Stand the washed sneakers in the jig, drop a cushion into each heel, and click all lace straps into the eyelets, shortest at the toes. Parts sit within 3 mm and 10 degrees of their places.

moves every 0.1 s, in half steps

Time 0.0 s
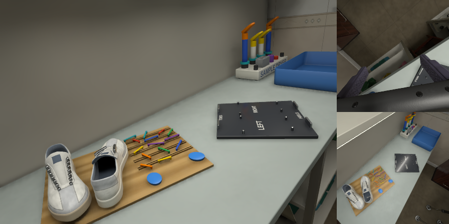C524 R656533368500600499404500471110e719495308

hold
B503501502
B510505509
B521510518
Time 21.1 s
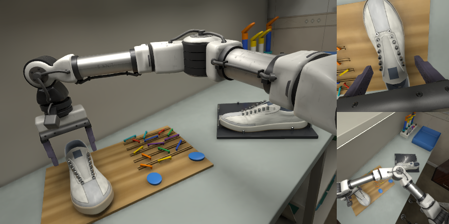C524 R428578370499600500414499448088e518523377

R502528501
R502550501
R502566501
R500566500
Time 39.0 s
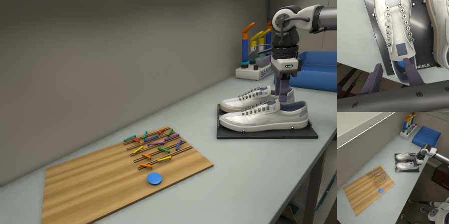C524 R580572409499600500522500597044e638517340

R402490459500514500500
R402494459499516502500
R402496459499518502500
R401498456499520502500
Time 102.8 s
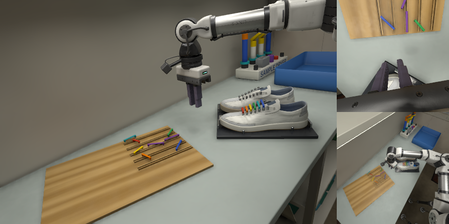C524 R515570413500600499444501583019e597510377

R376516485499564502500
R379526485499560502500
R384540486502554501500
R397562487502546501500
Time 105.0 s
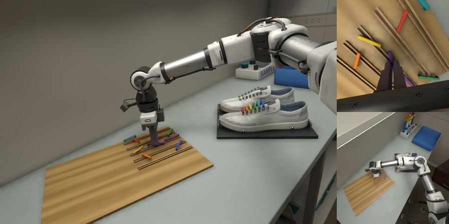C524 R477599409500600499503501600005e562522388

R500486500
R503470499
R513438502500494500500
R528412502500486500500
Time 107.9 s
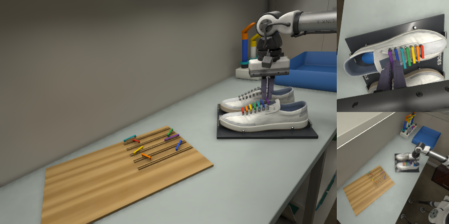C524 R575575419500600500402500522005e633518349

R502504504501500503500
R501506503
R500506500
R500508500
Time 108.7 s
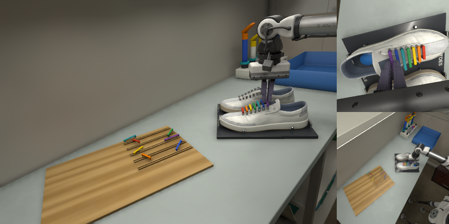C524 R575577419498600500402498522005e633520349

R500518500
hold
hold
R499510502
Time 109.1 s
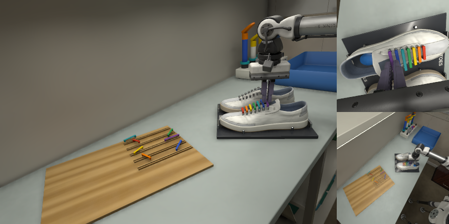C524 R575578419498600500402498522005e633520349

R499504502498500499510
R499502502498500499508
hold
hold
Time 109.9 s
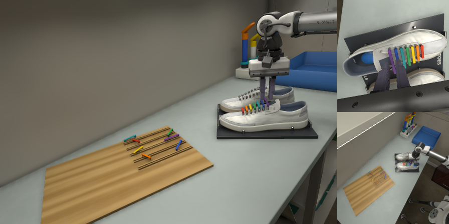C524 R575574419499600499403499522013e633518350

R444474500500504500506
R413482499500514500500
R392488498500526500500
R380492498500540500500
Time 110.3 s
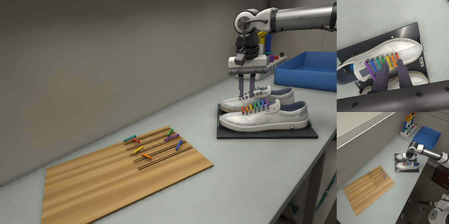C524 R555570419499600499406499535019e625515358

R380494498500550500500
R380496498501560503500
R380498498501566503500
R380500498500572500500
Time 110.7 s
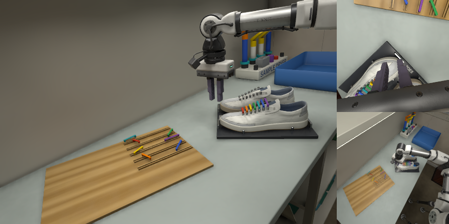C524 R530570418499600500431499572019e610511370

R380498498500576500500
R380500498499578502500
R380500498499578502500
R380502498500578500500
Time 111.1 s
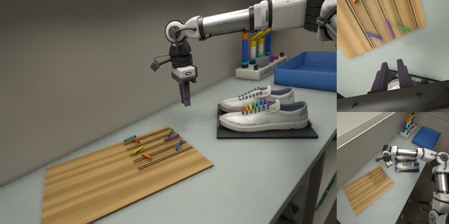C524 R504570418500600500481500598019e589508380

R381504496500576500500
R381512496499574502500
R383518497499570502500
R385530498500562500500
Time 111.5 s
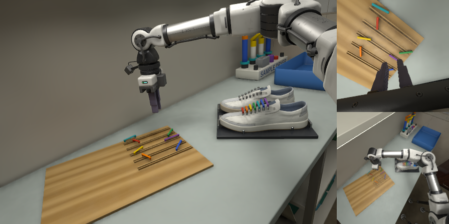C524 R479573418500600499533501594019e566508385

R390542497502556501500
R402562498502546501500
R421576499500532500500
R450578499500518500500
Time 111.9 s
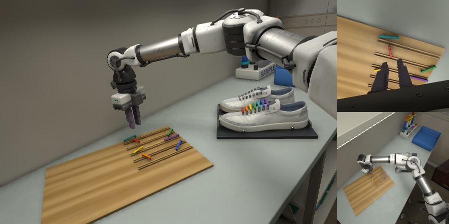C524 R460586417500600499559501581019e545515385

R477568501
R493540503
hold
hold
hold
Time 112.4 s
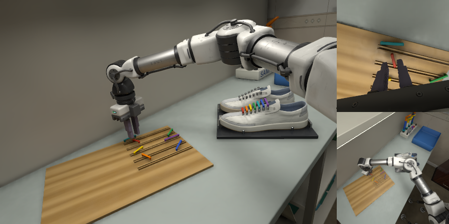C524 R458593417500600500560500580019e541520385

R503514499496498495500
R504528498492498490500
R504532498494500491500
R503522499498500496500
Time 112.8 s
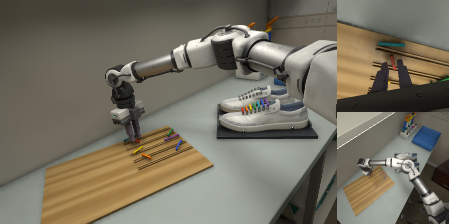C524 R459597417505600496559500580019e538523385

R503512499
R500504500
hold
R500500500500500500481
R500500500
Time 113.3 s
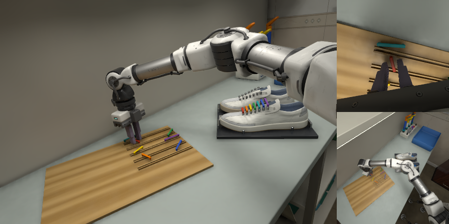C524 R459599417505600496559500581019e538524385

hold
hold
hold
hold
R500498500
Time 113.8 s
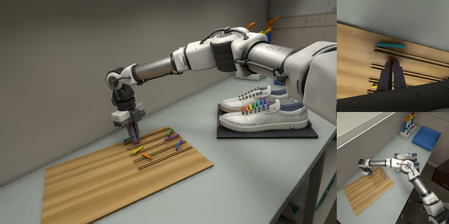C524 R459599417505600496559500581005e537524385

R500486500
R502470501
R509442504500504500500
R520420506500508500500
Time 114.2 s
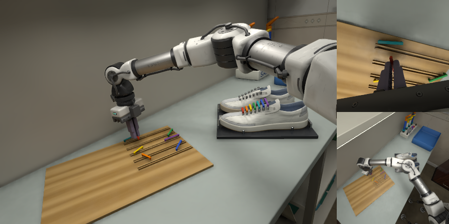C524 R460593417505600496560500580005e539520385

R539412514500514500500
R559420524500520500500
R578436532500524500500
R588452534500528500500
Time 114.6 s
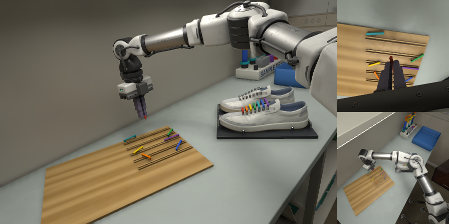C524 R471576422504600496570500571005e550511385

R594466536502532501500
R594476536501532503500
R595486539502534501500
R595490539500534500500
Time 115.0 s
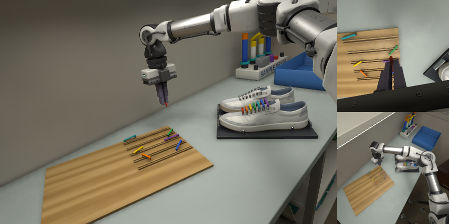C524 R491570430502600496585501552005e567506384

R592496536500534500500
R592498536502536501500
R592500536503536499500
R594500536503534499500
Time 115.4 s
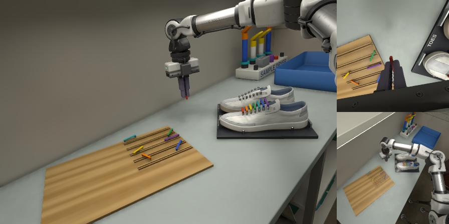C524 R511570437500600497596500529005e580504382

R593502537502534501500
R595502539502534501500
R598504538501534498500
R599504539501532498500
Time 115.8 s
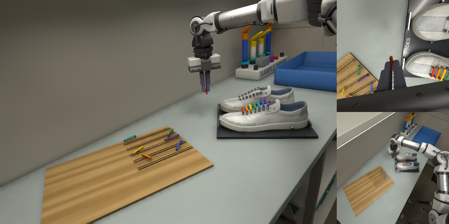C524 R531570445500600498600501504005e591504379

R599508539503530499500
R599512539503526499500
R599518539501524498500
R594524536500520500500
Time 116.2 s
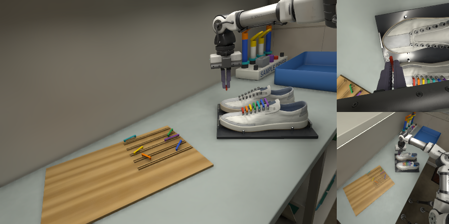C524 R550572452500600499599500486005e598506376

R573534528500512500500
R550538520
R522534510
R508526503
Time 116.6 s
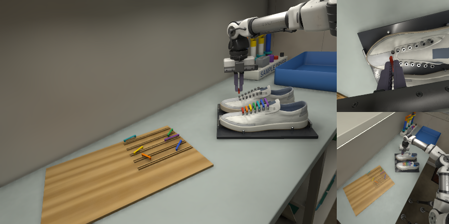C524 R564580458499600499598500478005e600511376

R500518500
R500512500
hold
hold
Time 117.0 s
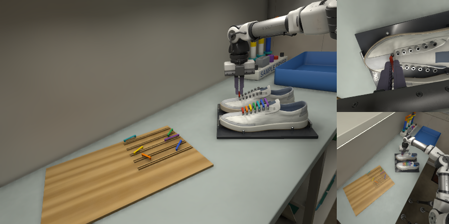C524 R564582458500600499598500478005e601513376

R498500499
hold
hold
R503500499502500501500
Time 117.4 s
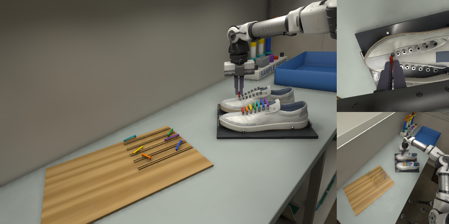C524 R564582458500600499598500478005e601513376

R504502498501500503500
R504504498
R503506499
R500508500
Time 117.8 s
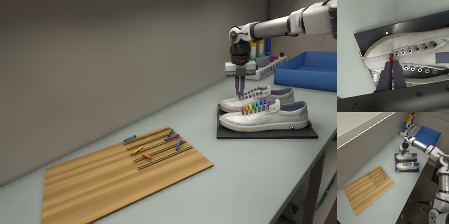C524 R565583457498600500598501478005e602513376

R500510500
R500510500
R500512500
R500514500
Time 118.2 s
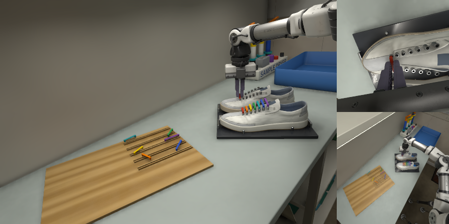C524 R565585457498600500598501478005e602514376

R500516500
R500518500
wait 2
R501520498
R501522498
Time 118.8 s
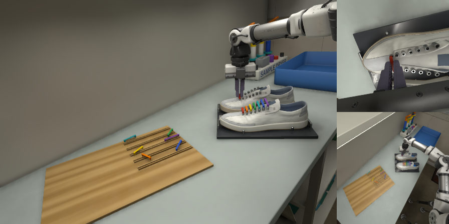C524 R564585457498600500598502478005e602514376

hold
hold
R500510500
R503502499500500500510
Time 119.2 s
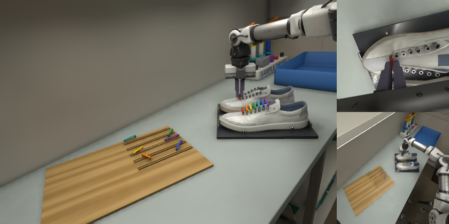C524 R564585457498600500598502478005e602514376

R501500498500500500508
R500500500
hold
R500498500
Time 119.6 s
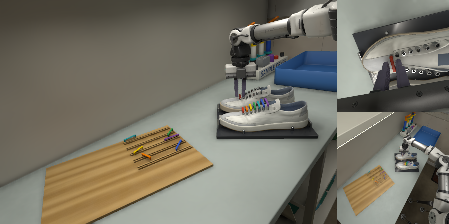C524 R565585457498600500598502478013e602514376

R500486500
R498472499
R488458492
R475452480
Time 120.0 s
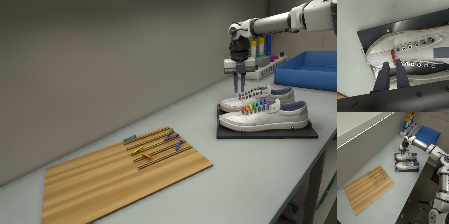C524 R563579456498600500598502478013e602511375

R447454464500494500500
R424462448500488500506e500472493
R411474439500480500500e496476495
R410482436500474500500e491480499
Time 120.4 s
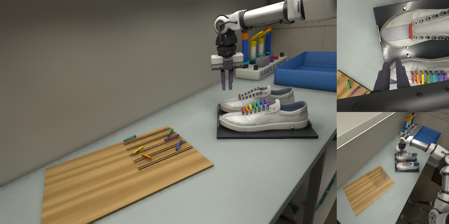C524 R547571445499600500599501489013e602505373

R410488436498470499500e486486503
R408490437500466500500e480488508
R409496438500464500500
R411498439500464500500
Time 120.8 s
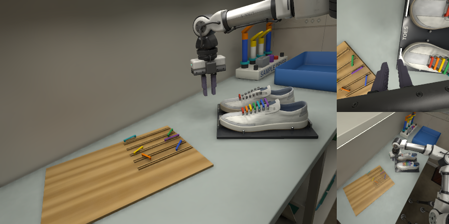C524 R528570432499600500599501514019e598502374

R411498439500462500500
R413498440500462500500
R414500441500462500500
R414502441499462502500
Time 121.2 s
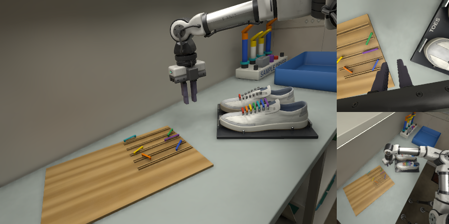C524 R509570419499600500591500541019e590501378

R413504440499462502500
R411508439500462500500
R410514436500464500500
R410520436500466500500
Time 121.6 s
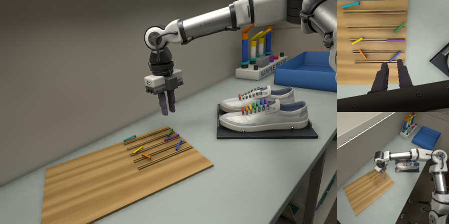C524 R490572406499600500577501564019e579502382

R413530440500470500500
R418542443500474500500
R427560450500480500500
R441574459500484500500
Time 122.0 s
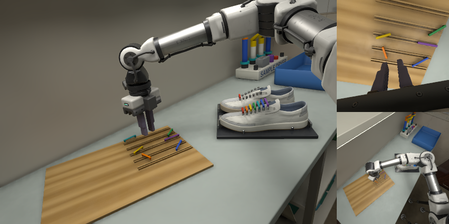C524 R474582394500600500564500577019e564506385

R462574474
R482562488
R495534497501500503500
R498512499
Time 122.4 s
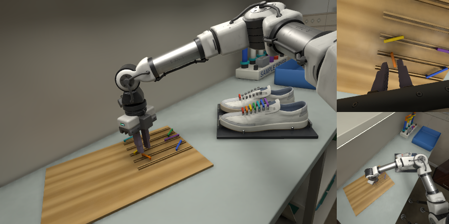C524 R470593392499600500562501578019e558513386

hold
hold
R502508501502500501500
R503516499505498503500
R503522499505498503500
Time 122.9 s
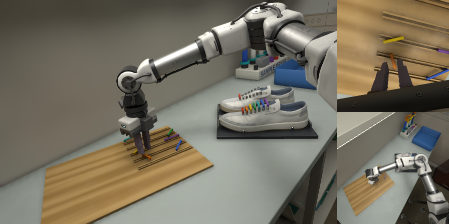C524 R470595392498600501562500579019e559514386

R502524501505500503500
R500520500
R500514500
hold
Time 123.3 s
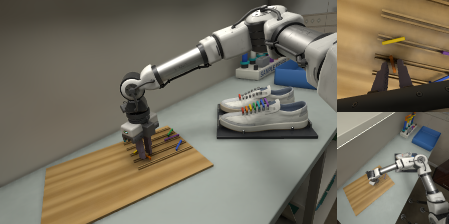C524 R470599392497600503562499579019e559515387

hold
R500500500500500500481
hold
hold
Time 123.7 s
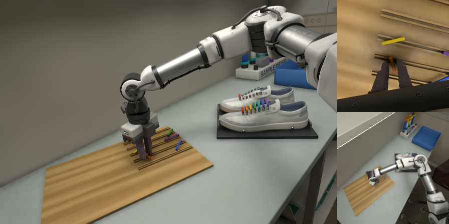C524 R470599392497600503562499579011e559515387

hold
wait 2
R500498500
R500488500
R502470501
